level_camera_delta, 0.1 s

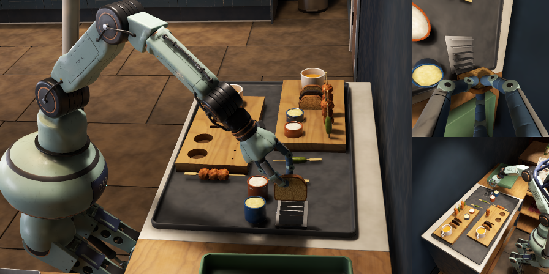R 130 899 1345, 56 82 -10, 62 -50 -61, 11, tips 0 -13 146, 10 4 145, -15 9 147. Base. Camera 1837, -4 50 87, 100 7 0

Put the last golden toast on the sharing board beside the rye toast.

R498447506500500500489t500504498i494502498m511494495 B500500500
